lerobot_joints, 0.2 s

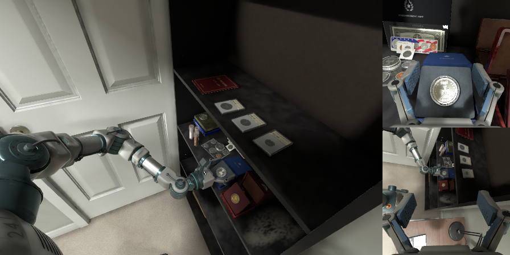R joints 121 44 -46 102 -57 90 -20, 348 -109 1384, 28 73 -63, 91 2 42, 96. L joints 40 46 -71 103 -42 -63 -78, 604 245 817, 99 13 -9, 13 -99 1, 83. Torso joints 306. Base. Camera 312 -106 1437, 26 69 -67, 94 -35 0
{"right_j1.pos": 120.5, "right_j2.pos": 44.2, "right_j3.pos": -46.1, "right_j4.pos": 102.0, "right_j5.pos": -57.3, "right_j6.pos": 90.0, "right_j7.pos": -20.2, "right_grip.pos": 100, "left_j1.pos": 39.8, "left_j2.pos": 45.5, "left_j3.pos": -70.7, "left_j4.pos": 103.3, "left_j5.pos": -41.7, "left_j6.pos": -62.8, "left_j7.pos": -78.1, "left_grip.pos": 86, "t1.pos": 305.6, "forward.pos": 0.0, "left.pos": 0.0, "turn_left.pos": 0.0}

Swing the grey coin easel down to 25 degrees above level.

{"right_j1.pos": 120.5, "right_j2.pos": 44.2, "right_j3.pos": -46.1, "right_j4.pos": 102.0, "right_j5.pos": -57.3, "right_j6.pos": 90.0, "right_j7.pos": -20.3, "right_grip.pos": 100, "left_j1.pos": 39.5, "left_j2.pos": 45.1, "left_j3.pos": -70.7, "left_j4.pos": 102.6, "left_j5.pos": -43.7, "left_j6.pos": -62.8, "left_j7.pos": -76.8, "left_grip.pos": 82, "t1.pos": 305.6, "forward.pos": 0.0, "left.pos": 0.0, "turn_left.pos": 0.0}
